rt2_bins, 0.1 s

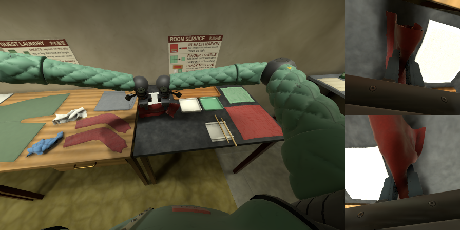R 726 -33 905, 22 0 -98, -98 1 -22, 16. L 733 93 905, 23 0 -97, 97 -2 23, 12. Base. Head -7 46. Camera 145 -9 1431, 68 -8 -72, -12 -99 0

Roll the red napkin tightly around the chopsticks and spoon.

0 138 128 129 128 125 127 224 139 128 129 128 125 128 231 128 128 128 128 128
